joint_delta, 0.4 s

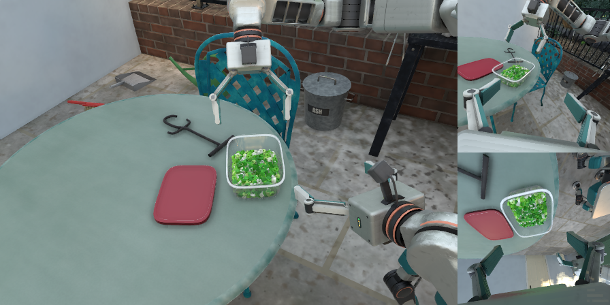R joints 65 63 -35 96 -108 102 97, 608 -356 865, 14 60 -79, -97 23 0, 144. L joints 66 23 -69 114 -131 42 -15, 503 -154 845, 14 -93 -35, -99 -15 0, 144. Torso joints 165. Camera 765 303 1360, -11 -75 -65, -97 21 -9

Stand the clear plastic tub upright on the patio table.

done
